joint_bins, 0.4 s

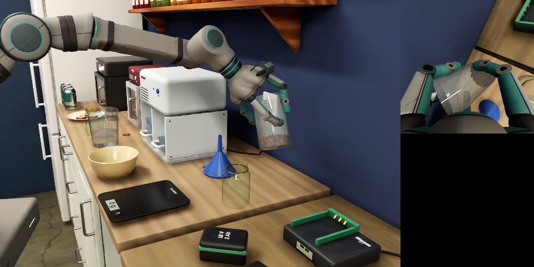R joints -20 21 21 62 -28 37 -150, 843 153 224, 71 -4 -70, -70 -14 -70, 73, tips 0 -27 176, 22 13 177, -76 41 179. Camera 498 -809 488, 12 95 -30, 99 -13 -1

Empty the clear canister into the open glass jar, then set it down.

139 88 150 167 66 125 143 80 128 127 129 128 128 128 128 128 128
